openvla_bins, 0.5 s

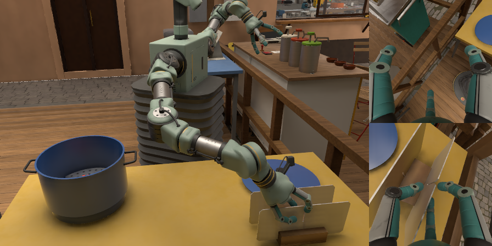R 318 246 845, 67 64 37, 11 41 -91, 34, tips 0 -25 146, 22 13 147, -22 12 147. L 418 -403 1505, 61 79 -2, -38 27 -88, 142, tips 0 82 147, 71 -41 147, -71 -41 147. Base. Camera 694, -3 -91 -41

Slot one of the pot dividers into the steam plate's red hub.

129 128 128 128 128 128 52 128 131 128 125 126 128 131 126 128 128 128 128 128 128 128 255 128 128 128 128 128 128 128 128 128 128 128 128
